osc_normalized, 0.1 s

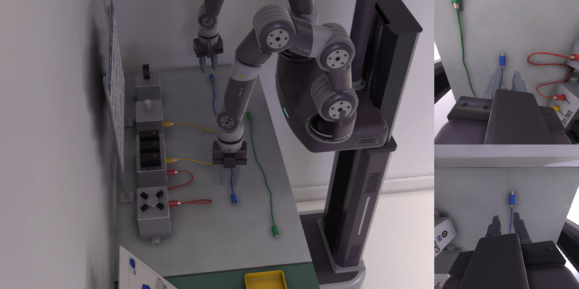R 336 -338 78, 0 -10 -100, -99 -16 2, 30. L 342 212 77, 2 10 -100, 99 -15 0, 29. Base. Camera 508 1292 1254, -9 -72 -69, -99 13 -1

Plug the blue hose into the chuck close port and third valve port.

[-0.031, -0.055, -0.024, 0.004, 0.002, -0.069, 0.35, -0.027, 0.031, -0.023, 0.001, 0.000, 0.065, 0.38, 0.000, 0.000, 0.000]
